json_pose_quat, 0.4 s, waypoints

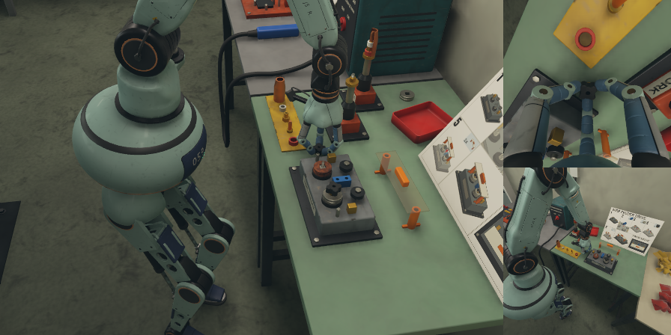R 372 49 28, 0 -1 -100, 77 64 0, 22, tips 0 -18 146, 19 11 146, -14 8 145. Base. Camera 505 -887 828, -23 70 -68, 95 31 0
{"arm": {"position": [0.372, 0.049, 0.028], "rotation": [0.003, 0.422, 0.906, -0.004], "gripper": 0.022, "thumb": [0.000, -0.018, 0.146], "index": [0.019, 0.011, 0.146], "middle": [-0.014, 0.008, 0.145]}, "base": [0.000, 0.000, 0.000]}

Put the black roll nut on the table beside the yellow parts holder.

{"arm": {"position": [0.372, 0.048, 0.020], "rotation": [0.004, 0.421, 0.907, -0.002], "gripper": 0.008, "thumb": [0.001, -0.011, 0.143], "index": [0.005, 0.002, 0.139], "middle": [-0.009, 0.008, 0.143]}}
